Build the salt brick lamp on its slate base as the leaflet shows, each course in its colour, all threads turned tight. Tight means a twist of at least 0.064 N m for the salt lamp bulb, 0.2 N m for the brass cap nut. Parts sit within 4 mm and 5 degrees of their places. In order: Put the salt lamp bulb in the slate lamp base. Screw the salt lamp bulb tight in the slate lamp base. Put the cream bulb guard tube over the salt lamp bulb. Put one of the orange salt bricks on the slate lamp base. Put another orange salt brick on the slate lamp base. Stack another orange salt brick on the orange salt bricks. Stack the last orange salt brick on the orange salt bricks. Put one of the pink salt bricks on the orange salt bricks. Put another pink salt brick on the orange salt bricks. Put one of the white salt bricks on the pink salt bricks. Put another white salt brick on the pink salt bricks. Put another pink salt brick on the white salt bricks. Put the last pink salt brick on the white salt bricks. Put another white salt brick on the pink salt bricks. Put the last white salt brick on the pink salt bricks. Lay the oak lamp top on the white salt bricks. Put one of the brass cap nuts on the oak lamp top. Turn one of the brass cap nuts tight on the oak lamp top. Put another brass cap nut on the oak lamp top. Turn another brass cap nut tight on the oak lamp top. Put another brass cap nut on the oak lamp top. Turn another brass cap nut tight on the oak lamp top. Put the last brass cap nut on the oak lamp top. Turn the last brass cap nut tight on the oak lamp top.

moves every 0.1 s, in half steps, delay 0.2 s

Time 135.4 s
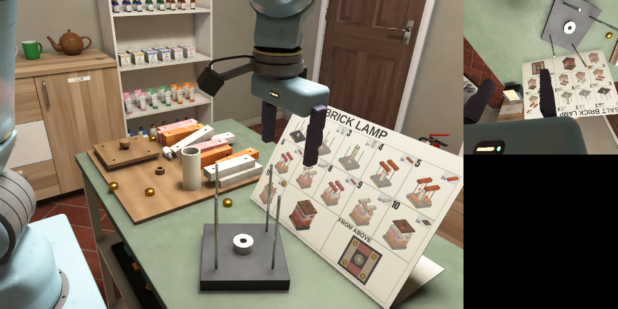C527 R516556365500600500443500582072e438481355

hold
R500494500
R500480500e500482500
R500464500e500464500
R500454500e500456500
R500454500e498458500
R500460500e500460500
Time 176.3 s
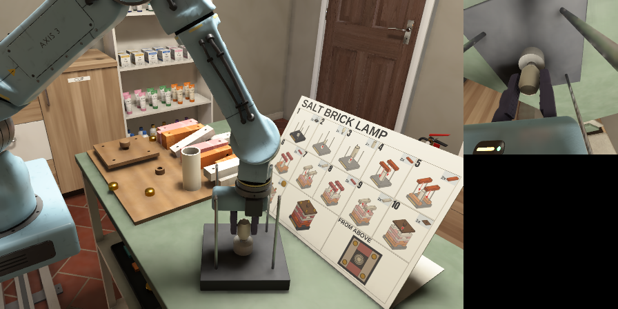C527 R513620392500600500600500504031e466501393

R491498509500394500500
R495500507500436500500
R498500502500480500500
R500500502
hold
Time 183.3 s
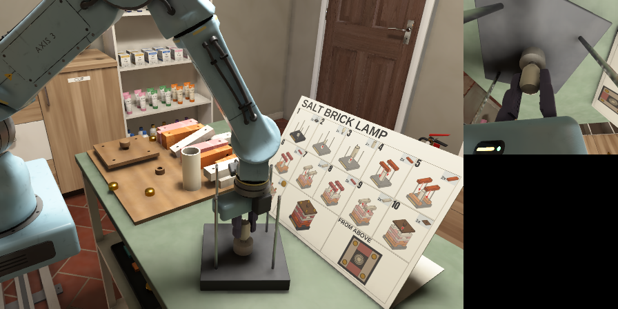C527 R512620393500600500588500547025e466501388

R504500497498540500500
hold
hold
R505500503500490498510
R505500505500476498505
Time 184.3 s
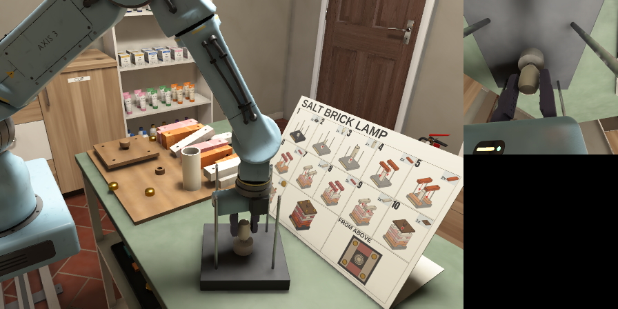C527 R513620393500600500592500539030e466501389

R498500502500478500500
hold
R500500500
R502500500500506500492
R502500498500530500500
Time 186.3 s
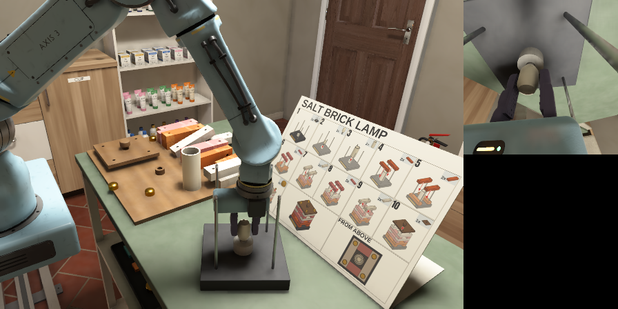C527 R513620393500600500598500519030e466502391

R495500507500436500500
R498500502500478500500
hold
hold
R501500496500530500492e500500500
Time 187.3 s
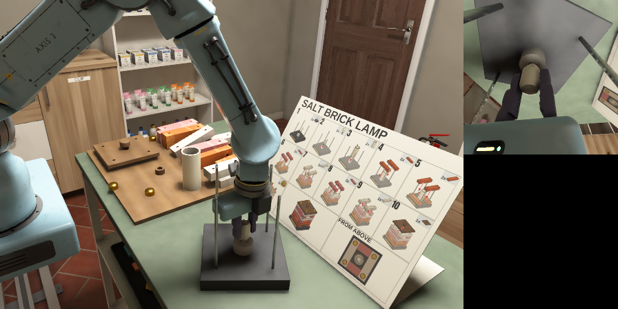C527 R512620393500600500588500547025e466502388

R503498495500538500500
hold
hold
R504498501500492500510
R505498503500476500505
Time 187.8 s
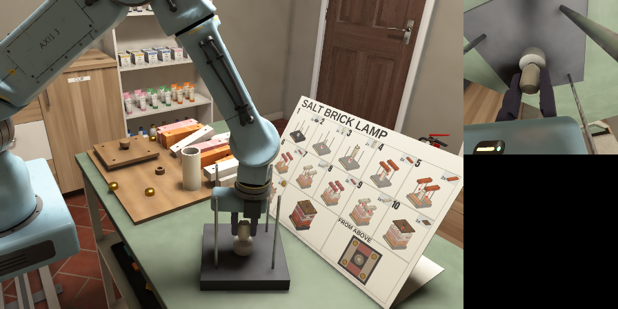C527 R513620392500600500600500496025e466502393

R501500508500438500500
R498502512500404500500
R494502513500390500500e499500462
R492500511500394500500
R495498505500434500500
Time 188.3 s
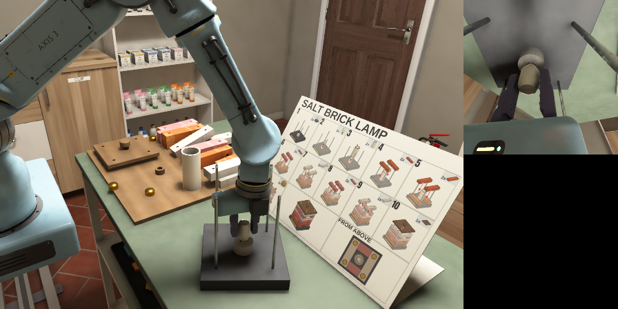C527 R513620393500600500592500539030e466502389

hold
hold
hold
R502500498500530500492
R503502495500562500500
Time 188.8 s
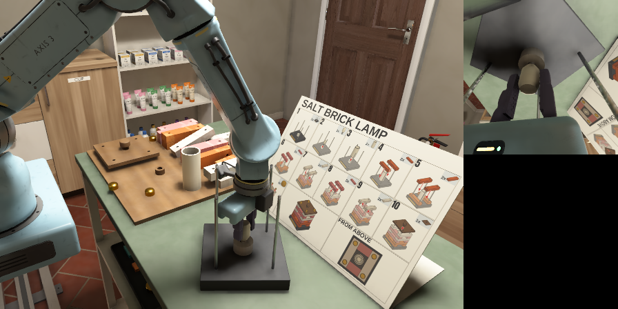C527 R512620395500600500562500579030e466502384

R505500491500588500500
R507500491500600500500
R505500491500590500500
R503500493500570498495
R504500497498538498500e499500510
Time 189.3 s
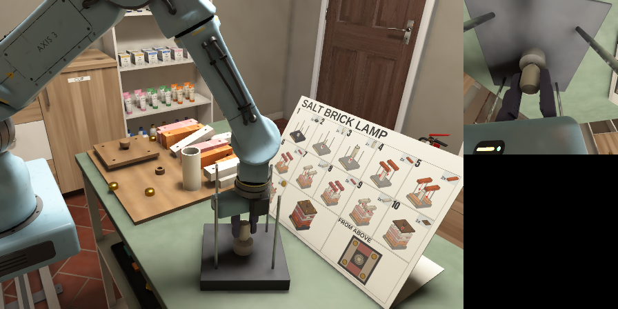C527 R513620393499600500598500520025e466502391

R504500499
R504500501500502500500
hold
hold
R504500501500490500510
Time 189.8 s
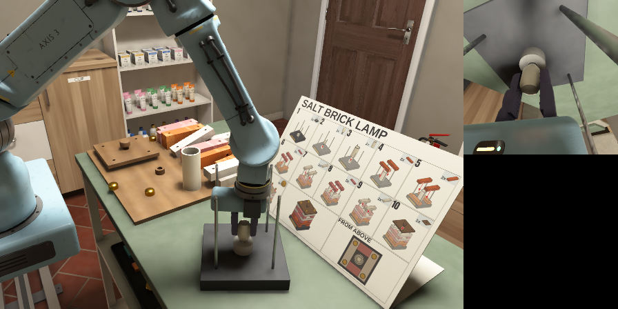C527 R513620392500600500600500496025e466502393

R505500503500476500505
R503500508500440500500
R498500512500404500500
R494500513502388500500
R492500511500396500500
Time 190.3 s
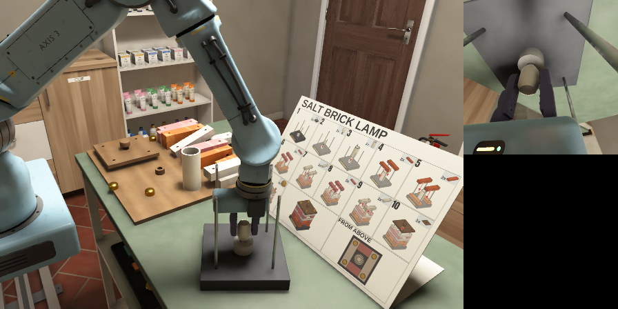C527 R513620393500600500596500529030e466502389

R495500505500434500500
R499500504
hold
hold
R501500496500530500492
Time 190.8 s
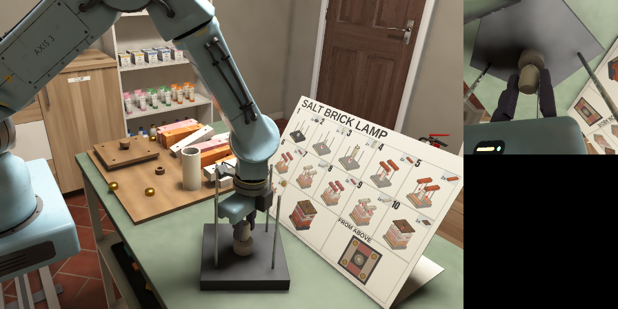C527 R512620395500600500562500579030e466502385

R505500491500562500500
R505500489500586500500
R507500489500602500500e502500526
R505500491498592500500e501500524
R503500493500570500495e501500520
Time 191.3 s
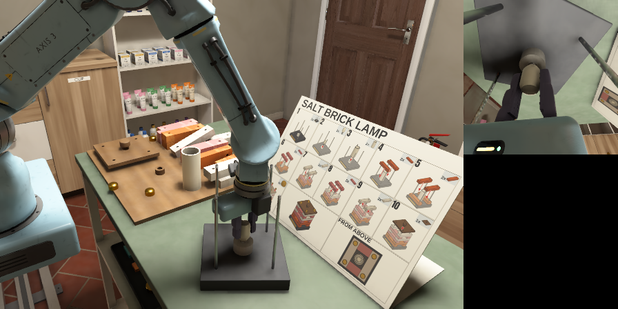C527 R512621393500600500592500538025e466502390

R503500495500536500500
R504500499500512500500
hold
hold
R504500501500490500510
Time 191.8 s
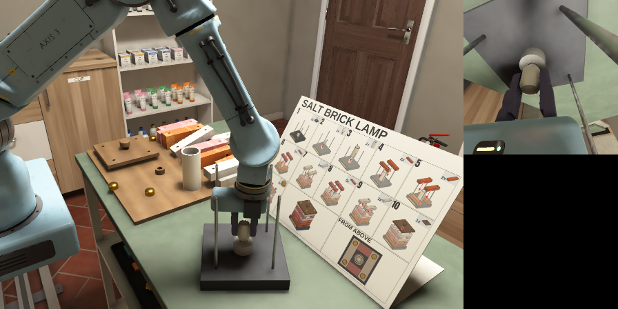C527 R513621392500600500600500495025e466502393

R505500503500476500505
R503500508500440500500
R495500511500404500500
R494500513500388500500
R493500511500392500500
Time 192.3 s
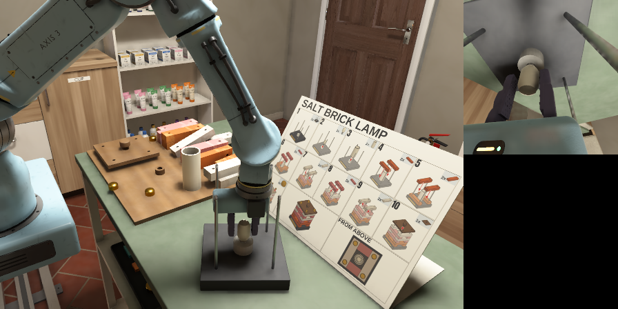C527 R513621393500600500598500518035e466502391

R495500507500436500500e498502474
R498500502500478500500
hold
hold
hold
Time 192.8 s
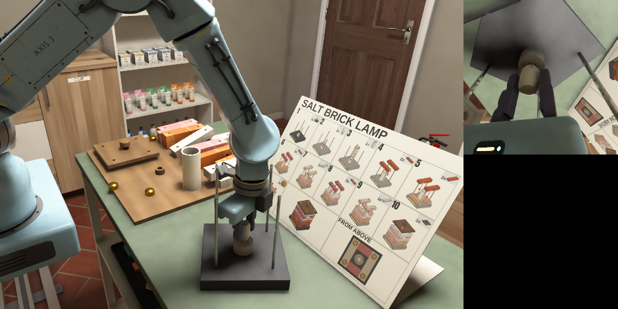C527 R512621395500600500562500579030e466502384

hold
R501500496500530500492
R503500493500562500500
R505500491500588500500
R505500489500600500500
R503500490500590500500
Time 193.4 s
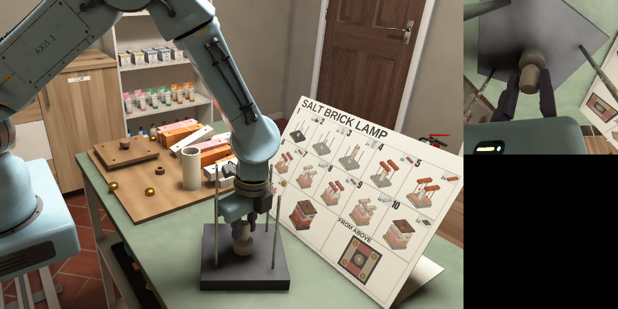C527 R512621394500600500578500562030e466502386

R501500492500568500500
R501500496500538500500
hold
R504500499500500498495
hold
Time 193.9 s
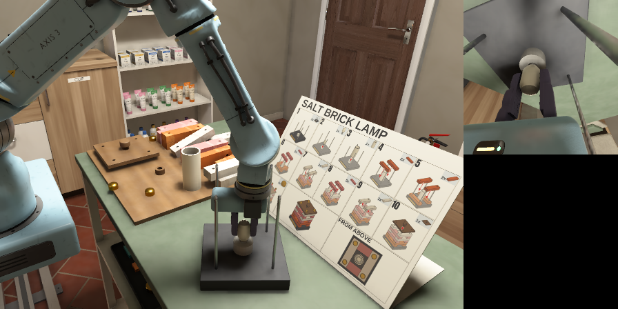C527 R513621392499600500600501496025e466502393

hold
hold
R504500501500490500510
R505500503500476500505
R501500508500440500500
R495500511500404500500e501498465
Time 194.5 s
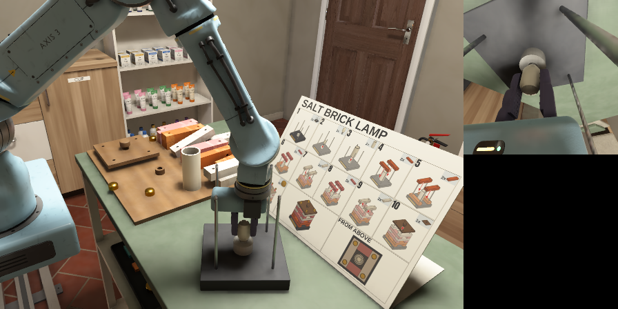C527 R513621392500600500600500498027e466502393

R493500511500388500500e500498458
R493502511500392500500
R495500509500436500500
R498500502500480500500
hold
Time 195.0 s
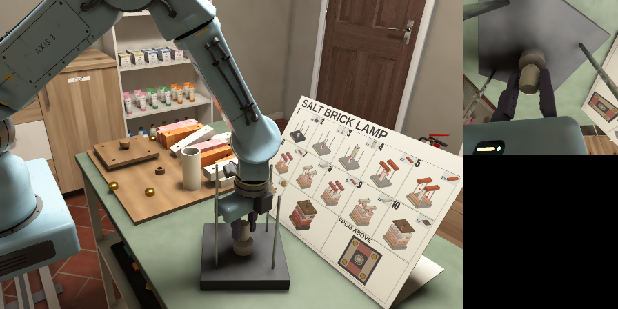C527 R512621395500600500569500572030e466502385

R500500500500500500500
hold
R500500500500506500492
R502500498500530500500
R503500493500558500500
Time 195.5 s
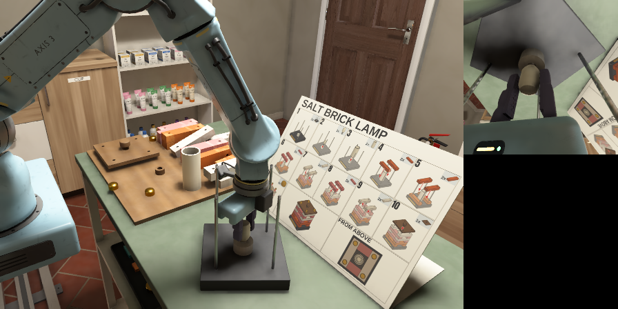C527 R512621395500600500562500578030e466502384

R507500493500586500500
R507500491500602500500
R505500491500592498495
R503500492500570498500
R503500495500540500500
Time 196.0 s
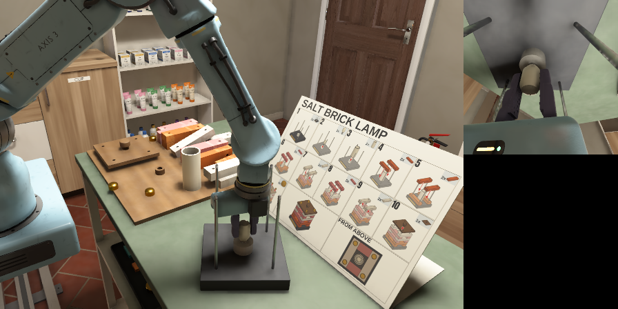C527 R513621392500600500599500514025e466502391

hold
hold
R504500501500492500510
R505500503500476500505
R503500508500440500500
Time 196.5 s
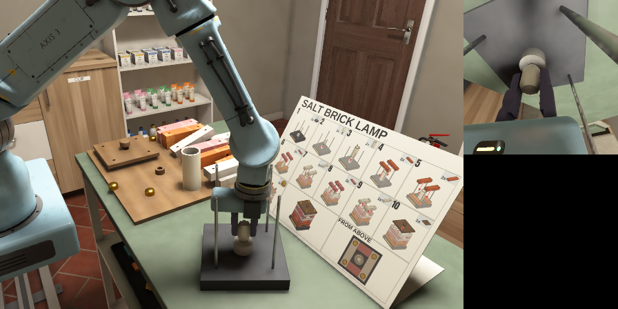C527 R513621392500600500600500497025e466502393

R495500511500404500500e499500466
R494500513500388500500e498500460
R493500509500396500500
R495500507500436500500
R498500502500478500500
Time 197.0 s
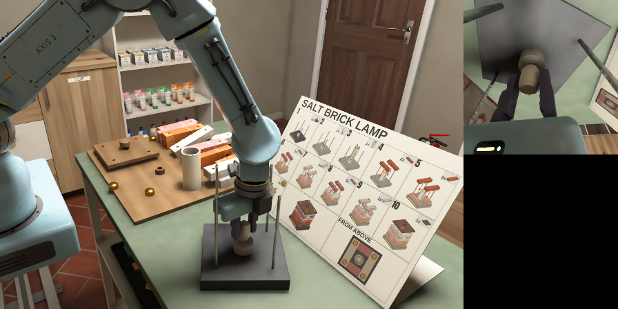C527 R512621395500600500569500572030e466502385

hold
R500500500
R500500500500506500492
R502500498500530500500
R503500493500560500500
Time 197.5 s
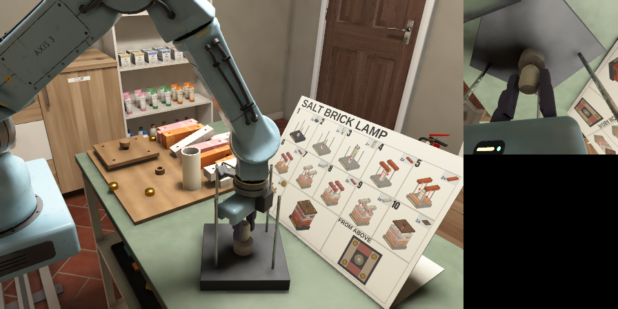C527 R512621395500600500563500578030e466502384

R505500491500586498500
R507500491500602500500
R505500491500590500495
R503500492500568500500
R503500495500538500500
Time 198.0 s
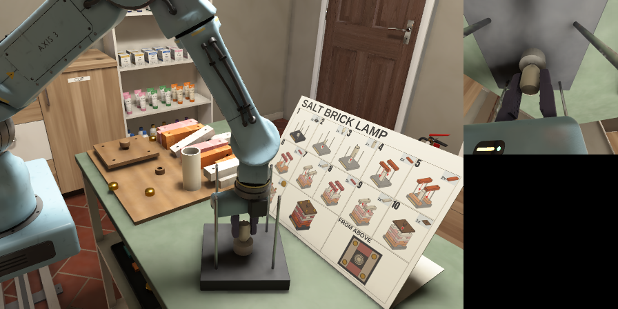C527 R513621393500600501598500520025e466502390

hold
hold
R504500501498490500510e501500492
R505500503498476500505
R501500506500440500500
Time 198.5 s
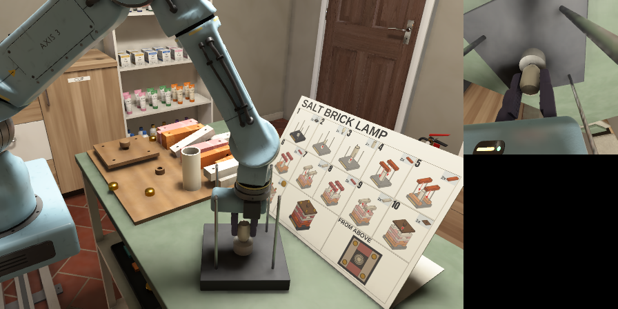C527 R513621392500600500600500498027e466502392

R496500513502404500500
R493500511500388500500
R493500511500394500500
R495500507500436500500
R498500502500478500500
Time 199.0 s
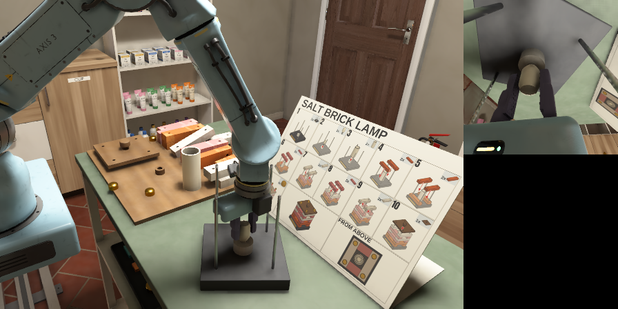C527 R512621394500600500576500565030e466502387

hold
hold
R501500496500530500492
R503500493500562500500
R505500491500588500500
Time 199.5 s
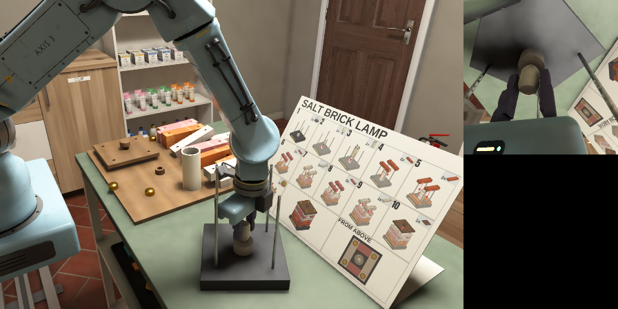C527 R512621395500600500564500577030e466502385

R507500491500600500500
R505500491500592500500e501502524
R503500492500570500495e500500516
R503500495500540500500e499500510
hold
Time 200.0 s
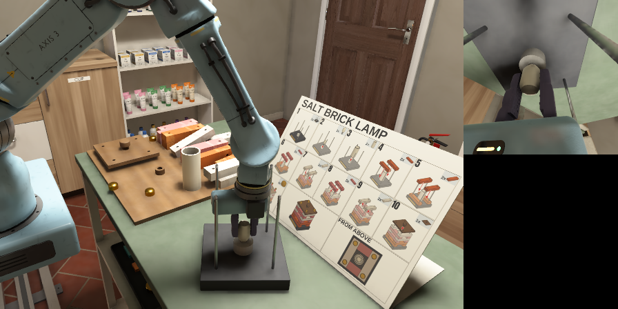C527 R513621392500600500600500507025e466502391

hold
hold
R504500501500490500510
R505500503500476500505
R503500508500440500500
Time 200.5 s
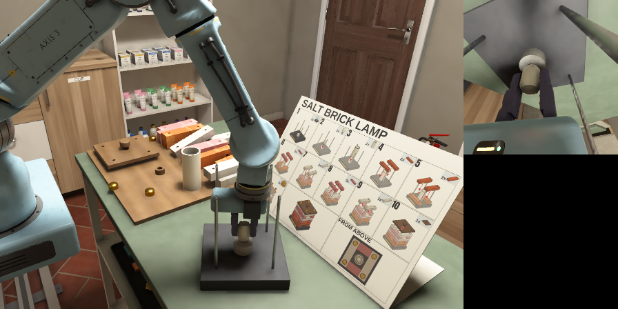C527 R513621392500600500600500496025e466502392

R502500512500404500500
R498500514500386500500
R496500513500390500500e499500464
R495500507500430500500
hold
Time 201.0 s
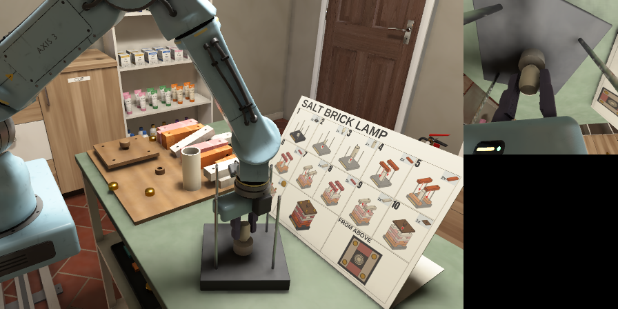C527 R512621394500600500576500565030e466502388

hold
hold
hold
hold
R502502498500528500492
R503502493500562500500
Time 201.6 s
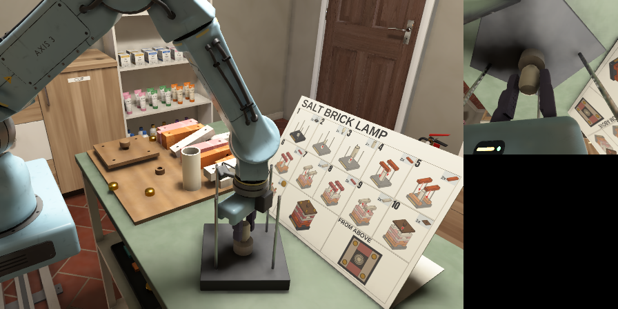C527 R512621395500600500562500578030e466502384

R505500491500588500500
R507500489500602500500
R505500489500590500500
R501500492500568500500
R501500496500538498500
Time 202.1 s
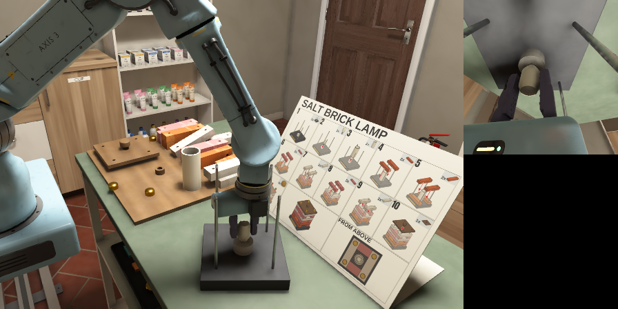C527 R513621393500600500598500520029e466502390

hold
R504500499500500500500
R504500501500498500495
hold
hold
